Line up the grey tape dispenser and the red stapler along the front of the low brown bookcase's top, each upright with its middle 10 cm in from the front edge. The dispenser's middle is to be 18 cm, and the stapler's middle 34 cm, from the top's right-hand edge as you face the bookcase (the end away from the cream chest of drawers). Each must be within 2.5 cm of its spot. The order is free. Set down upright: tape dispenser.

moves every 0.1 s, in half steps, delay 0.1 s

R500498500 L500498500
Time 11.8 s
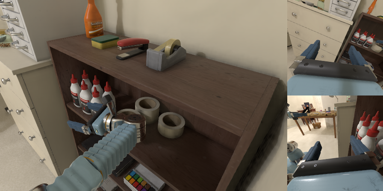C533 R440604377410514542541489590094e455586282 L304596355539507592592489462094e300610226

L500496500
Re501492502 L500490500e500492500
Re501482502 L499482498e500484500
R500500500e501474504 L499476498e500476500
Re502470506 L500470500e500470500
Re500464506 L498464501e498466501
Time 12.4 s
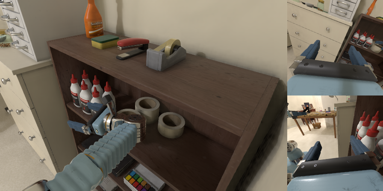C533 R440604377410513542541489590094e455582283 L304593355539507592592489461094e300606226

Re501462508 L498460501e500462500
R499498498e501458510 L500458500e500460500
Re502458512 L500460500e499462498
Re503460514 L499462498e499464498
Re503464514 L499464498e500466500
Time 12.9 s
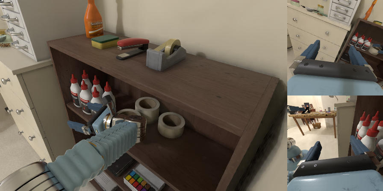C533 R440604377410513542541488590094e456572285 L304583355539507592592489462094e300596226

Re502470512 L500468500e500470500
R500496500e501476510 L500474500e500476500
Re500482506 L500480500e500484500
Le500492500
hold
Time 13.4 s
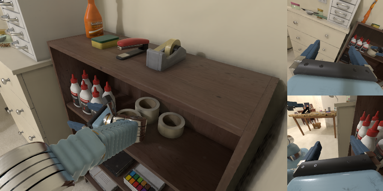C533 R440604377410513542541489590094e456564288 L304576355539507592592489462094e300589226

hold
R497494499502504499500
R489482499507520495500
R484470501514538491500
R482458498519552489500
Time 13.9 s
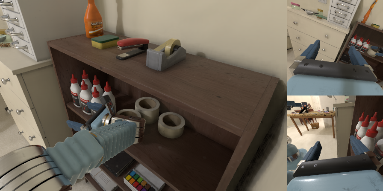C533 R439603377413514548546486588094e455565283 L304575356539507592592489461094e300589226

R484452497520558491500
R487442494521560493500
R491436493521560495500
R498428488523560498500
R507420483523560500500
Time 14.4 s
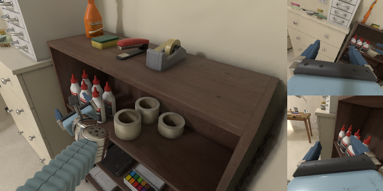C533 R435589376449506586581468550094e442573251 L304575355539507592592489462094e300589226

R518408479521560505500e416542436
R528400476521558512500
R536400475516550516500
R545400476511542519500
R552406478507534521500
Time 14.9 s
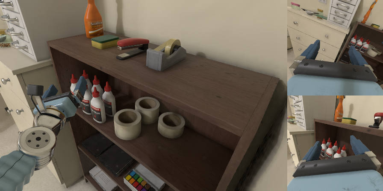C533 R441566371500488599595470497094e421583236 L304575355539507592592489462094e300589226

R553416482505528520500e585506496
R564418482502526523500
R569418485496524525500
R581426489490520527500
R588432493485520529500
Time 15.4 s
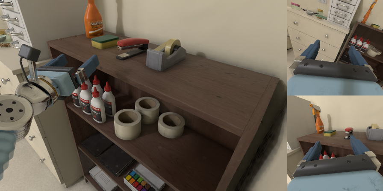C533 R456543366529489595595490470094e440583238 L304575355539507592592489461094e300589226

R597442498478522529500
R603452504473524526500
R608468511470526523500
R610482517467530520500
R605498521465534516500
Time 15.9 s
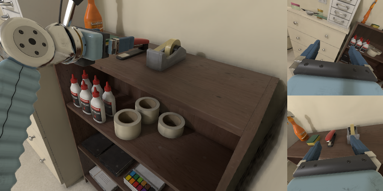C533 R482529365546519587588505452094e451573256 L304575355539507592592489462094e300589226

R593508523468532511500
R558508514480520505500
R523502507492510501500
hold
hold
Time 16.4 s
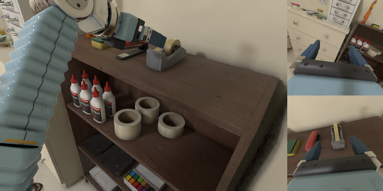C533 R501530369560541569576500435094e451564276 L304575355539507592592489462094e300589226

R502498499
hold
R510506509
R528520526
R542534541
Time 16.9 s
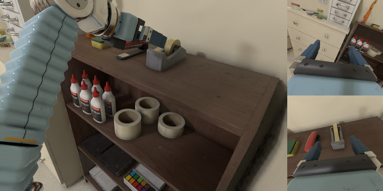C533 R501531369560541569575500434094e451564276 L304575355539507592592489462094e300589226

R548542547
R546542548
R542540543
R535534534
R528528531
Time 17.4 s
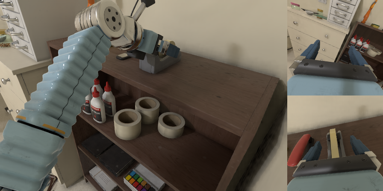C533 R513542381560541569575500434094e453564281 L304575355539507592592489461094e300589226

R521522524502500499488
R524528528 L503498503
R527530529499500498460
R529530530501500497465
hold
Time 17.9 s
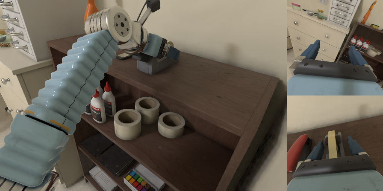C533 R515544383559543569576500435068e454564284 L303575354539506592592489461094e300589226

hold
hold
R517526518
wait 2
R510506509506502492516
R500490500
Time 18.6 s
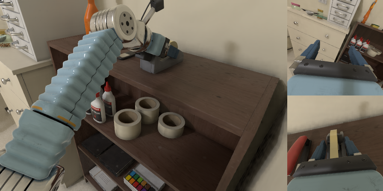C533 R517544385558544569576501435060e455564286 L303575355539507592592489461094e300589226

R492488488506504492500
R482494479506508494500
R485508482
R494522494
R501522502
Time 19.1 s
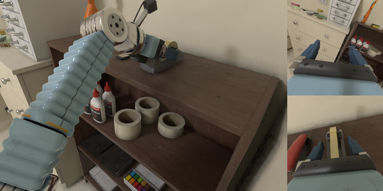C533 R514545382562541567573500432076e453564281 L304575355539507592592489462094e300589226

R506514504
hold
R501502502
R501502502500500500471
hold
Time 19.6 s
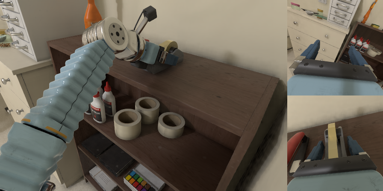C533 R515548382562540567573500432076e453564279 L304575355539507592592489462094e300589226

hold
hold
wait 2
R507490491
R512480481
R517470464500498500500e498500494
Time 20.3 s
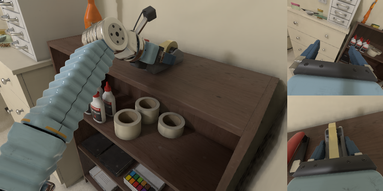C533 R515548382562540567573500432063e453565279 L304575355539507592592489462094e300589226

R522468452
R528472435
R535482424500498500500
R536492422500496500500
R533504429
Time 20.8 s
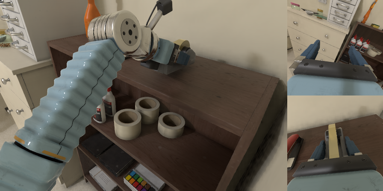C533 R522543368561541568575500433062e454566273 L304575355539507592592489461094e300589226

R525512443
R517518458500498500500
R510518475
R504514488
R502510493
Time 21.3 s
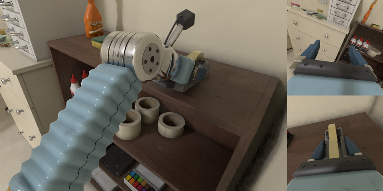C533 R529547355559540570576500435062e456571263 L304575355539507592592489461094e300589226

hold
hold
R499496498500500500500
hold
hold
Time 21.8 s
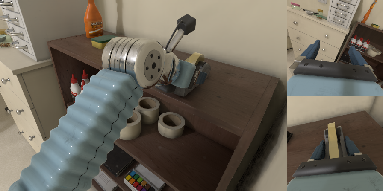C533 R529548354559541570577501436062e456572262 L304575355539507592592489461094e300589226

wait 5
R497496499500500500526
R498498501
hold
hold
R500498500
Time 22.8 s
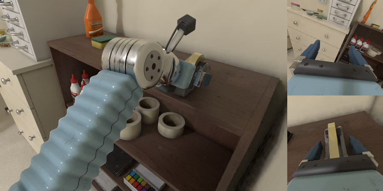C533 R529548354559540570577501436088e456572262 L304575355539507592592489462094e300589226

R490488489498502501500
R476474472
R460460457
R449448444
R434444455494500502500
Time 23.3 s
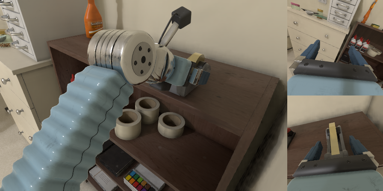C533 R524544348559541569576500435088e454572260 L304575355539507592592489462094e300589226

R417450480488500508500
R409466519484502514500
R410482550482502515500
R417494571483500512500
R424500581485500512500
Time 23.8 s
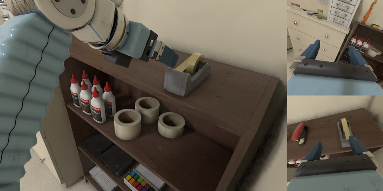C533 R503533347556552564575500434088e448566267 L304575355539507592592489462094e300589226

R429502588487500511500
R435504592489500510500
R441504592491500510500
R442504596490500508500
R447504592492500507500
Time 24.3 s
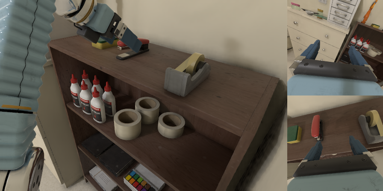C533 R484534370551564557575499434088e447561290 L304575355539507592592489462094e300589226

R457504583494500506500
R471502557495500504500
R486502526
hold
hold
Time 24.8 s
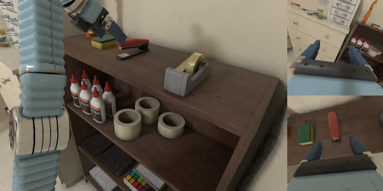C533 R474535387548570553575499434088e447562315 L304575356539507592592489462094e300589226

hold
hold
hold
R501494497
hold
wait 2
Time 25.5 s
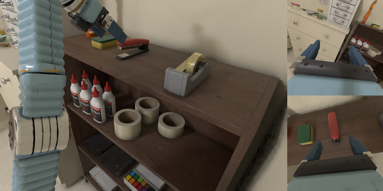C533 R475535387548570553575499434088e447562315 L304575355539507592592489462094e300589226

R520514521499498503500
R541534545499496503500
R551544556499496503500
R547542551499496503500
R540538548499496503500
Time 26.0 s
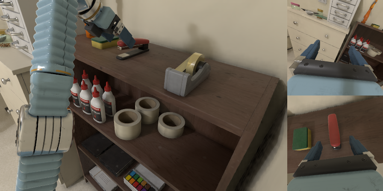C533 R482541395546571553576499435088e450563316 L304575355539507592592489461094e300589226

R533532539501498502471
R524522528
R516512516
R507504508
hold
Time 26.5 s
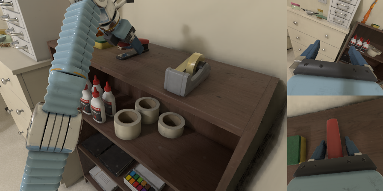C533 R490550404544572554577500437059e452565319 L304575355539507592592489461094e300589226

hold
R499496498500500500465
hold
hold
hold
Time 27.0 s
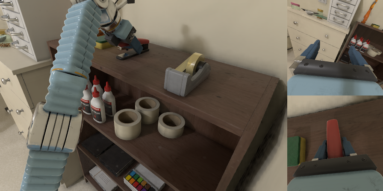C533 R490550405544572554577500437040e452565320 L304575355539507592592489462094e300589226

hold
hold
R502486493
R505478483
R509474471
R513472459
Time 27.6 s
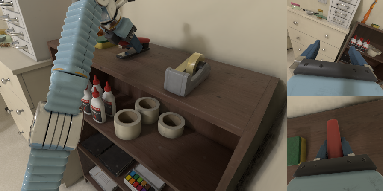C533 R491548404544572554577500437040e452566321 L304575355539507592592489462094e300589226

R519476445500502500500
R524484435
R524496430500502500500
R523508437500502500500
R517516452500502500500
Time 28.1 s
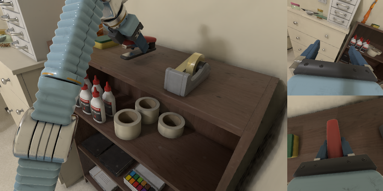C533 R496544389544572553577500436040e452563310 L304575355539507592592489461094e300589226

R511520464500502500500
R505518479
R502512489
R501506496
hold
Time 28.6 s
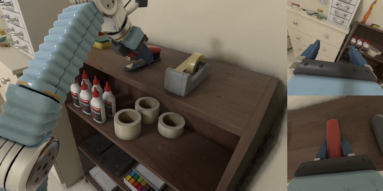C533 R499550381545572553576500435040e447560297 L304575355539507592592489461094e300589226

hold
R499496498500500500500
hold
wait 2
R500498500500500500525
hold
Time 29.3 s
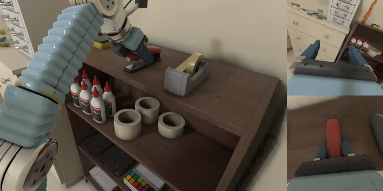C533 R499550381545572553576500435040e447560296 L304575355539507592592489462094e300589226

hold
hold
R499496498
R489490487
R476480472
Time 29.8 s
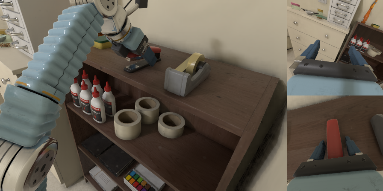C533 R499550381545572553576500435065e447560296 L304575355539507592592489462094e300589226

R463468460
R455458450
R451454443
R450454441
R447456438500500500500
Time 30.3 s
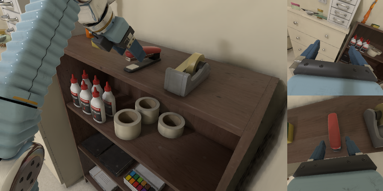C533 R489542370545572553576500435065e443560291 L304575355539507592592489462094e300589226

R446458436502500499500
R450466441
R456476447500502500500
R472488467e480498486
R489494487
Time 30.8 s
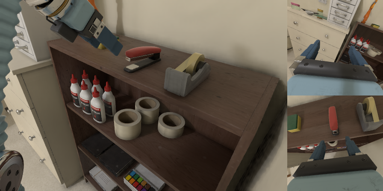C533 R476532354546571554576500435065e439559284 L304575355539507592592489462094e300589226

hold
hold
hold
hold
hold
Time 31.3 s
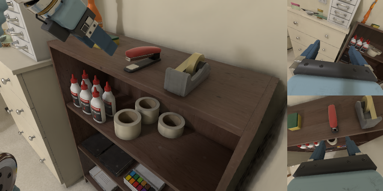C533 R474532353546571553576500434065e437559284 L304575355539507592592489462094e300589226

hold
hold
hold
hold
hold
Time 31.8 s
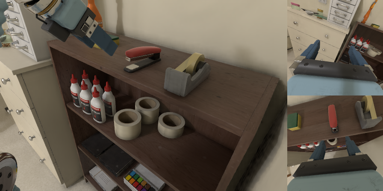C533 R474532353546571553576500434065e437559284 L304575355539507592592489462094e300589226

done
